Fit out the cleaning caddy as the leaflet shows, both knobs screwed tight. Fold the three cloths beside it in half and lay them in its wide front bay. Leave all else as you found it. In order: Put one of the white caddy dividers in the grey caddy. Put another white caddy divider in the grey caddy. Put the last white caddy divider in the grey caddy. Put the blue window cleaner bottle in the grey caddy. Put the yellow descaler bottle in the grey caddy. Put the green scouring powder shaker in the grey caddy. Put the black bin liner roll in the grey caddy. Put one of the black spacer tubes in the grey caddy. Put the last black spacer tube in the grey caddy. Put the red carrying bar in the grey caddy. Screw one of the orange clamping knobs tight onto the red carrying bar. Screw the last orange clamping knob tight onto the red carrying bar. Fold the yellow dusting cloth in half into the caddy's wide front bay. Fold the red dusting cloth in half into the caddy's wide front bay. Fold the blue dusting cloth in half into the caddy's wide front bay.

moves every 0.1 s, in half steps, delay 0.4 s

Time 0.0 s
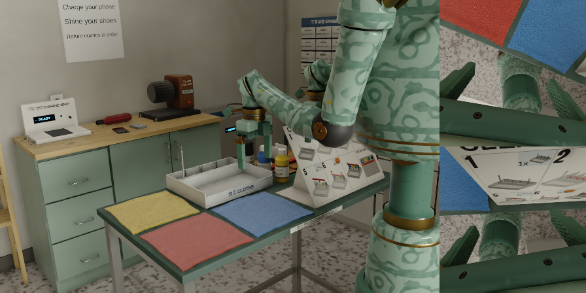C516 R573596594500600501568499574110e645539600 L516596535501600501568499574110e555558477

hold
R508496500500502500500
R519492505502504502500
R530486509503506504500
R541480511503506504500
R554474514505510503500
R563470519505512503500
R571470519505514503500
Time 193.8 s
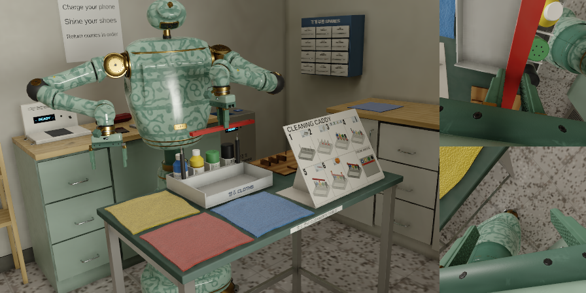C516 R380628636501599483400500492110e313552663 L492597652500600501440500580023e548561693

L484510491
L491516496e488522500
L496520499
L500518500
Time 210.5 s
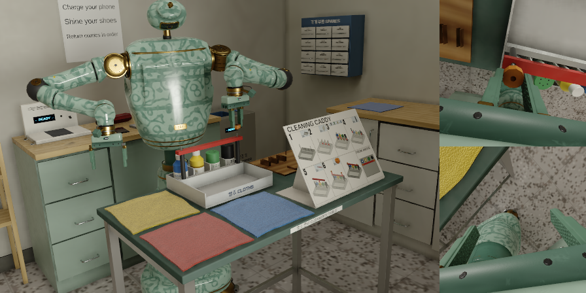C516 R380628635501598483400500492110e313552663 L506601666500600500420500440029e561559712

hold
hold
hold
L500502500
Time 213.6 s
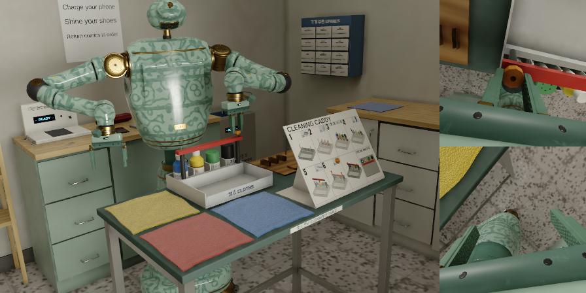C516 R380628636501599483400500492110e313552663 L506606666500600500420500440029e560563713

L502504500
L502504500
L502506500
hold
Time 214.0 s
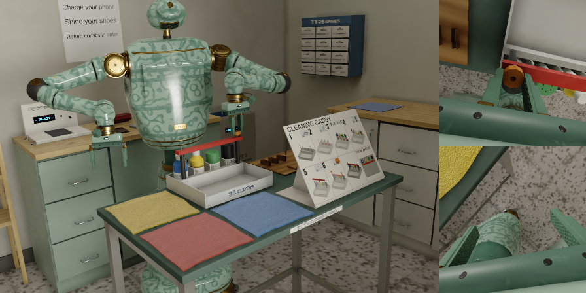C516 R380628636501599483400500492110e313552663 L506607666500600500420500440029e560564713

L502504500
L502504500500500498500
hold
L504504499
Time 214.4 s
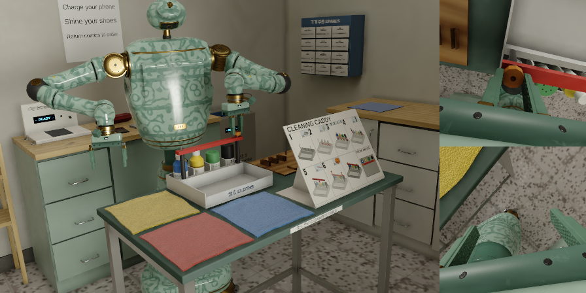C516 R380628636501598483400500492110e313552663 L506608666499600500420499440029e560564714

L504504497
L502504498
L500504498
L500504500
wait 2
L500504502
L503504504
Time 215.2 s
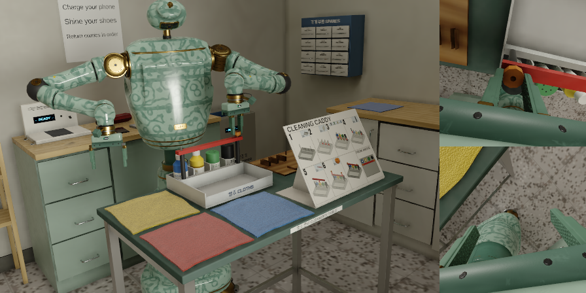C516 R380628636501598483400500492110e313552663 L506608666499600500420499440029e560564713

hold
L502504502
L504504501
L506504501
hold
L506504499
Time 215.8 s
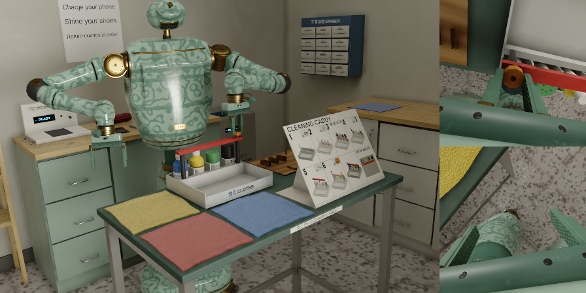C516 R380628636501599483400500492110e313552663 L506608666499600499420499440029e560564714

L506504497
hold
L505504495
hold
L503504493
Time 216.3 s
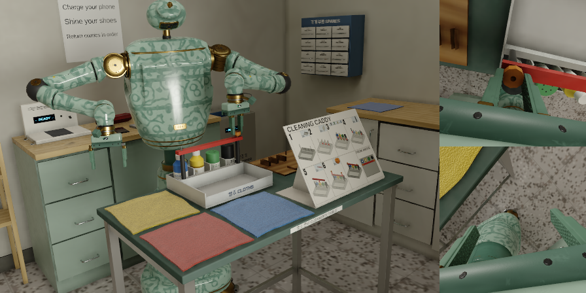C516 R380628636502598483400500492110e313552663 L506608666499600499420499440029e560564714

L501504496
L500504498
L498504500
L498504502
L499504504
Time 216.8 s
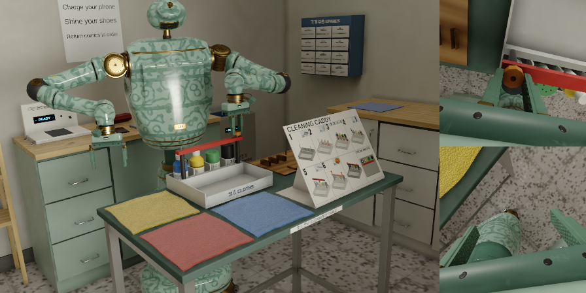C516 R380628636501598483400500492110e313552663 L506608666499600500420499440029e560564713

L499504506
hold
hold
hold
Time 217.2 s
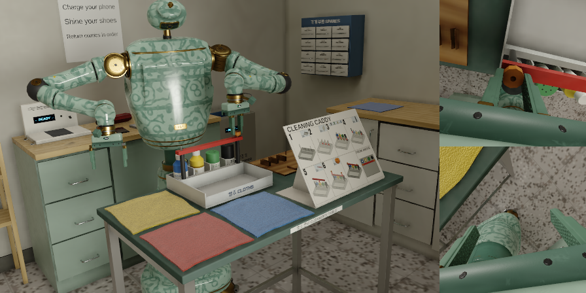C516 R380628636501599483400500492110e313552663 L506608666500600499420499440029e560564713

hold
L498504509
L496504509
L496506511
L496504509502500500500
L497504507502500502500
L497504505500500502500
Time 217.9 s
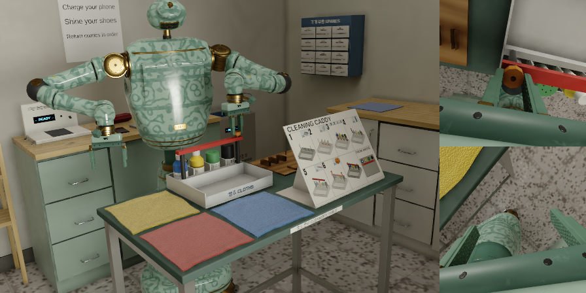C516 R380628635501599483400500492110e313552663 L506608666500600499420499440029e560564714

L498504502500500502500
L498502500
L498498500
L500498498
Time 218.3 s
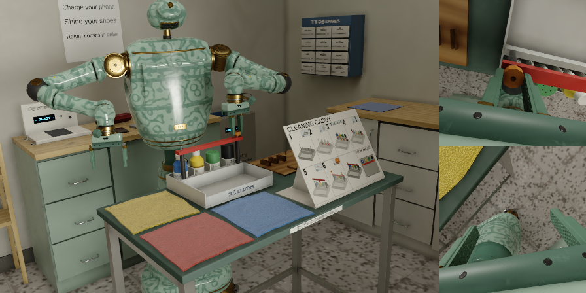C516 R380628635501599483400500492110e313552663 L506608666500600499420499440029e560564714

L500500498
L500502498
L500504498
L500506498
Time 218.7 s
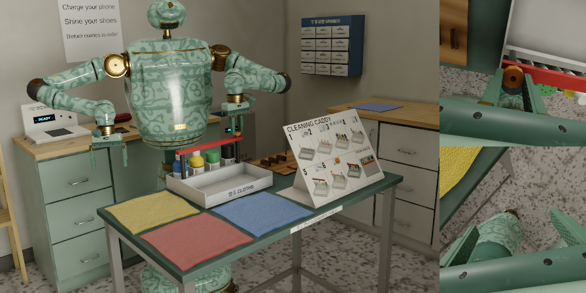C516 R380628636501599483400500492110e313552663 L506608666500600499420499440029e560564714

hold
L503504493
L500504492
L501502494
L499502496
L500504498500500500500
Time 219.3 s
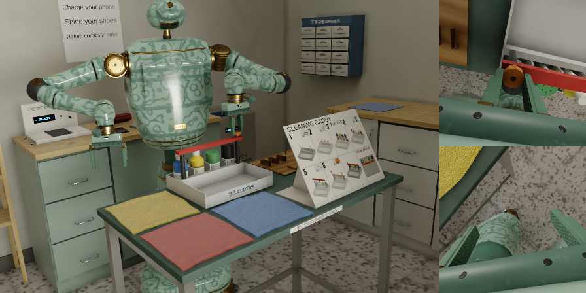C516 R380628636501598483400500492110e313552663 L506608666500600499420500440029e560564713

L500504498502500498500
L500502500
L500500502
L501496504
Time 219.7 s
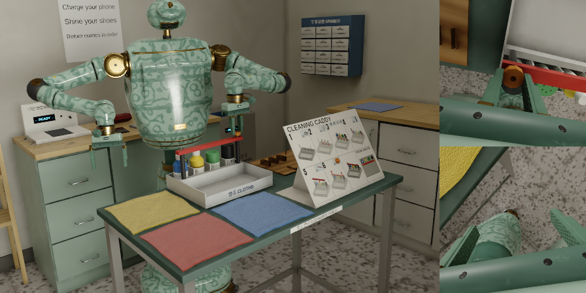C516 R380628636501598483400500492110e313552663 L506608666500600500420500440029e560564713

hold
L501498504
L501502504
L501504504
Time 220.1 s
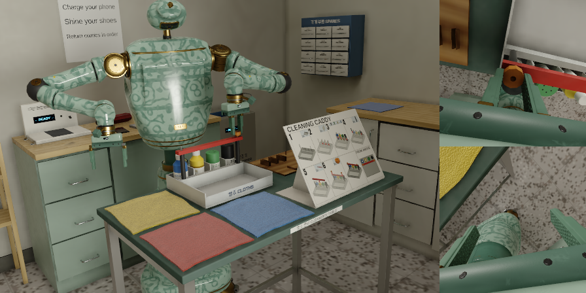C516 R380628636501599483400500492110e313552663 L506608666500600500420500440029e560563713

L501508504
hold
L501506504
L499506506
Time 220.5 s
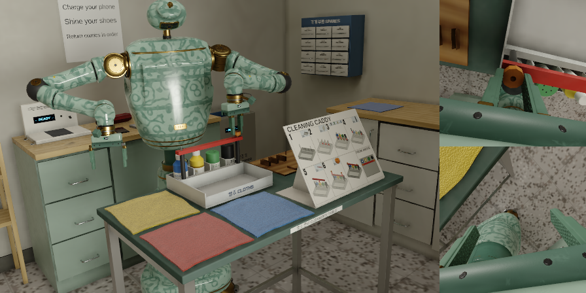C516 R380628635501599483400500492110e313552663 L506608666500600500420500440029e560563713

L500504508
hold
L500504510
L498504513
hold
L500500510
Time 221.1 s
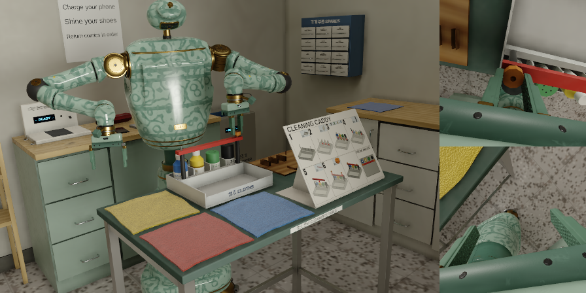C516 R380628635501599483400500492110e313552663 L506608666500600499420500440029e560563713

L501498506
L500498502
L500500502
L500502502
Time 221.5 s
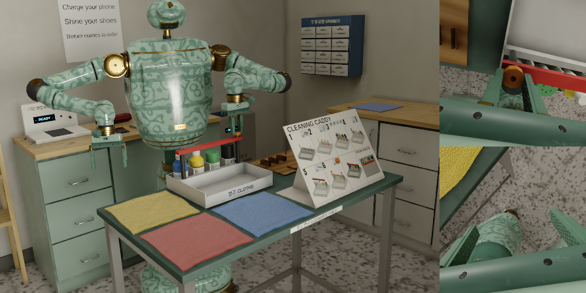C516 R380628635501599483400500492110e313552663 L506607666500600499420500440029e560563714

L500506502
hold
hold
hold
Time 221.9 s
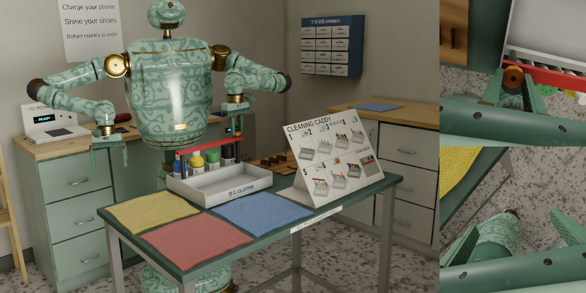C516 R380628636501599483400500492110e313552663 L506608666500600499420500440029e560563713

hold
L502504502
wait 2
L503504504
L505504505
hold
L507504505
L511504504
L511504506
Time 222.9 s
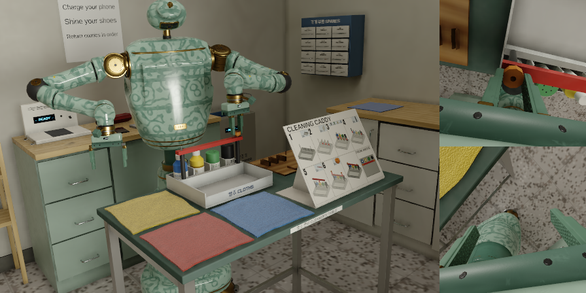C516 R380628636501599483400500492110e313552663 L506608666500600500420500440029e560563713

hold
L507506503
L504506501
L500506500
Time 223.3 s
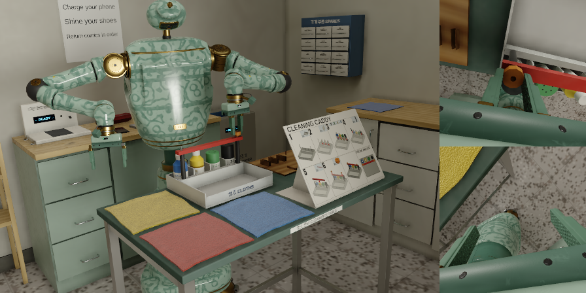C516 R380628635502599483400500492110e313552663 L506608666500600500420500440029e560563714

L498504498
L498504498
L498504498
hold
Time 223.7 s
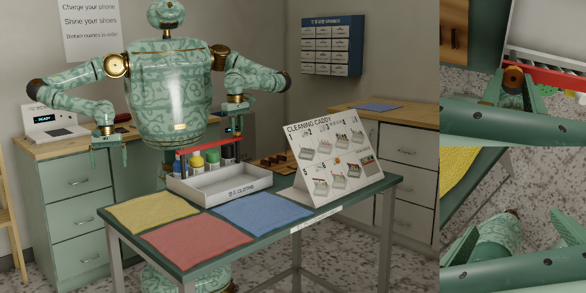C516 R380628636502598483400500492110e313552663 L506608666500600500420500440029e560563713

hold
L498504500
L500504500
L500504498
L501504496
hold
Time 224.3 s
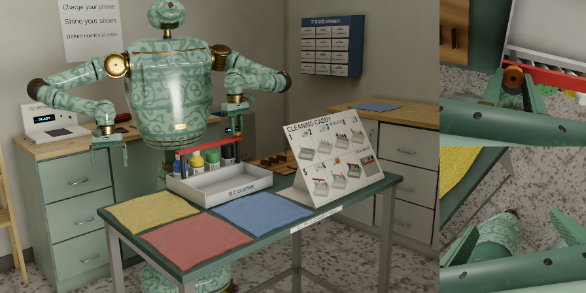C516 R381628636501598483400500492110e313552663 L506608666500600500420500440029e560563713

L503504493
L504504491
hold
L505500493
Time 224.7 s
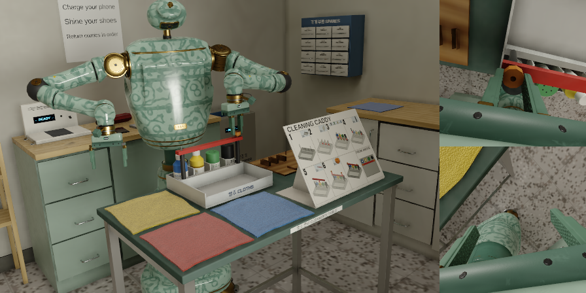C516 R380628636501598483400500492110e313552663 L506608666500600500420500440029e560563713

L503498495
L502496500
L502498502
L502500502
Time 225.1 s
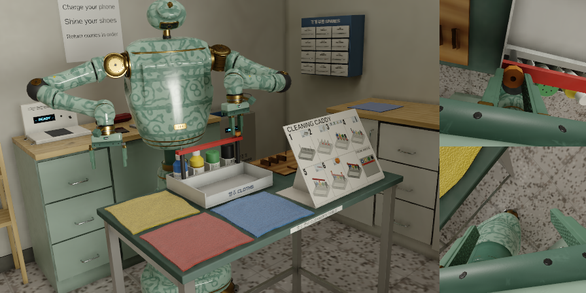C516 R380628636501598483400500492110e313552663 L506608666500600500420501440029e560563713

L502504502
L502506502
L502508502
L502506500
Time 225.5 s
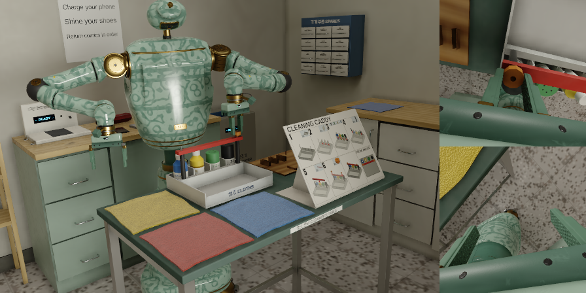C516 R380628635501599483400500492110e313552663 L506608666500600500420501440029e560562713

hold
L500506500
L500504500
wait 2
L500504498
L499504496
L497504494
hold
